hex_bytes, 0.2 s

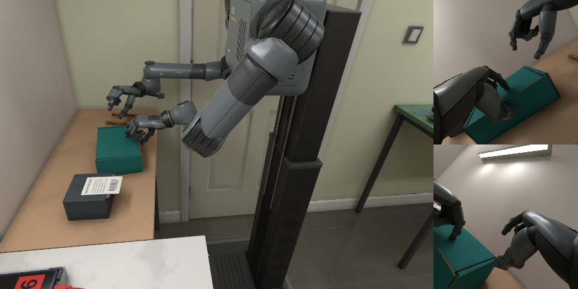R -365 493 992, -42 64 -64, -41 -77 -49, 37, tips 15 6 124, 26 75 125, 6 44 75, -13 40 67. L -269 557 901, -50 86 -4, 84 50 22, 24, tips 17 -18 123, 26 -73 125, 6 -44 75, -13 -40 66. Base. Camera 626, 3 53 85, 100 -6 0

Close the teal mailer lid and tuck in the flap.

7F281B782800800800BA580481B7FE8008008008008008008008008007F781E829800800800C10800800800800800800800800800800800800800800800
